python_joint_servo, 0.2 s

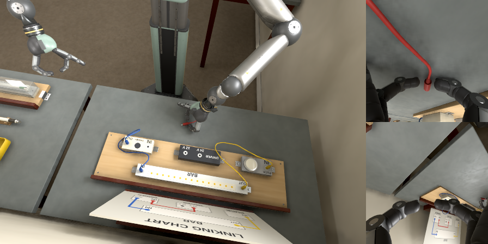R joints 91 91 -101 126 -48 -5 -15, 477 -347 1063, 44 31 -84, -69 72 -10, 22, tips 0 -21 129, 23 103 129, 0 19 131, -23 103 129. L joints 53 55 -81 98 -50 -8 -32, 496 205 865, 13 -39 -91, 90 44 -6, 22, tips 0 21 128, 23 -101 130, 0 -19 130, -23 -103 129. Torso joints 862. Base. Camera 937 195 1722, -46 -2 -89, -16 99 6
right.servo_j([1.581, 1.586, -1.769, 2.192, -0.841, -0.081, -0.256])
right.gripper.move(0.022)
right.move_thumb(0.000, -0.021, 0.129)
right.move_index(0.023, 0.103, 0.129)
right.move_middle(0.000, 0.019, 0.131)
right.move_ring(-0.023, 0.103, 0.129)
left.servo_j([0.920, 0.958, -1.409, 1.704, -0.870, -0.144, -0.562])
left.gripper.move(0.022)
left.move_thumb(0.000, 0.021, 0.128)
left.move_index(0.023, -0.101, 0.130)
left.move_middle(0.000, -0.019, 0.130)
left.move_ring(-0.023, -0.103, 0.129)
torso.move(0.862)
base.move(0.000, 0.000, 0.000)

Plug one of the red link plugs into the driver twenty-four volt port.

right.gripper.move(0.023)
right.move_ring(-0.023, 0.102, 0.129)
left.servo_j([0.912, 0.951, -1.412, 1.689, -0.859, -0.143, -0.575])
left.move_thumb(0.000, 0.021, 0.129)
left.move_index(0.023, -0.103, 0.129)
left.move_middle(0.000, -0.020, 0.131)
left.move_ring(-0.023, -0.102, 0.129)
